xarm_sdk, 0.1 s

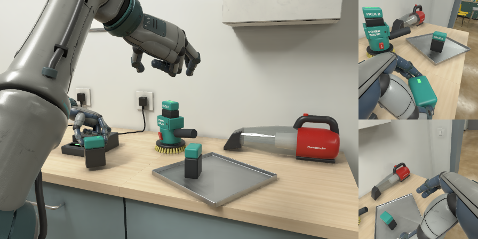R 385 -344 329, 56 47 -68, 64 -77 -1, 79, tips 15 1 122, 24 95 121, 6 95 123, -9 31 78, -18 32 70. L 479 29 91, -31 -59 -74, -88 47 -1, 53, tips 15 -13 122, 23 -81 123, 5 -80 123, -8 -29 71, -16 -30 62. Camera -62 -728 359, 77 60 -22, 62 -79 0
right.set_servo_cartesian([384.9, -344.3, 329.1, -179.5, -47.0, 39.4])
right.set_gripper_position(724)
right.move_thumb(15.4, 0.6, 122.0)
right.move_index(23.6, 94.9, 121.5)
right.move_middle(6.4, 94.9, 122.9)
right.move_ring(-8.6, 31.0, 77.9)
right.move_little(-18.4, 32.1, 70.0)
left.set_servo_cartesian([479.1, 28.6, 90.7, -179.6, -42.0, -118.5])
left.set_gripper_position(484)
left.move_thumb(15.1, -12.5, 122.5)
left.move_index(23.2, -80.6, 122.9)
left.move_middle(5.5, -80.4, 123.0)
left.move_ring(-8.0, -29.5, 71.0)
left.move_little(-16.3, -29.9, 61.7)

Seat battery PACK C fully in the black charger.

right.set_servo_cartesian([384.3, -344.4, 329.3, -179.5, -47.0, 39.5])
right.move_thumb(15.4, 0.4, 122.0)
right.move_middle(6.4, 95.0, 122.9)
right.move_ring(-8.9, 30.7, 77.5)
right.move_little(-17.8, 32.4, 70.0)
left.set_servo_cartesian([479.1, 28.6, 108.7, -179.5, -42.0, -118.5])
left.set_gripper_position(348)
left.move_thumb(17.1, -44.5, 113.5)
left.move_index(22.0, -62.7, 121.0)
left.move_middle(5.4, -63.5, 118.8)
left.move_ring(-8.0, -28.5, 67.0)
left.move_little(-15.5, -29.6, 60.2)
